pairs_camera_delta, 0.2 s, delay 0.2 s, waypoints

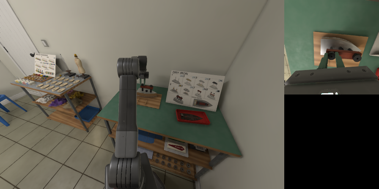R 5 -101 917, 0 81 59, 99 6 -8, 23. Camera 603, 0 -80 -60

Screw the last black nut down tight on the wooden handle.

position x=+0 y=+0 z=+0 rotation rx=+0.1 ry=+41.7 rz=+30.4 grip=-23
